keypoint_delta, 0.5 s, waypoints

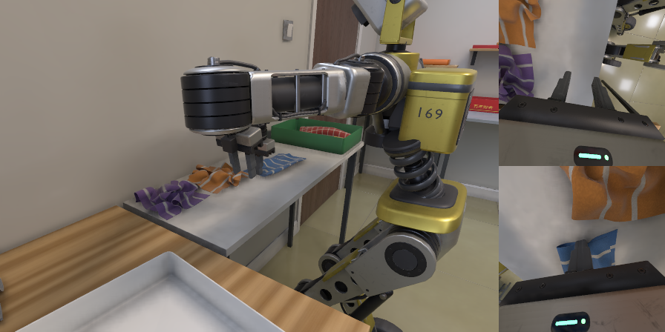R 37 398 1005, 6 100 8, -79 0 61, 0. L -11 290 731, 15 97 19, 79 0 -61, 40. Base. Camera 413, 0 35 94, 100 -1 0

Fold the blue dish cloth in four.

R499494501504500497497500502 L500500500 B500500500
